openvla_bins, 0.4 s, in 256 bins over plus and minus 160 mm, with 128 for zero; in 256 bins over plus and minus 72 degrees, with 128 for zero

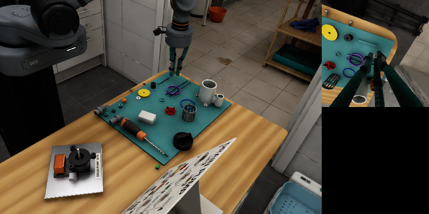R 55 -147 1121, -7 75 66, -34 -64 69, 16. Base. Camera 672, 8 -75 -65

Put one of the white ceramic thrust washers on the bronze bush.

95 146 66 129 115 117 24 128 128 128
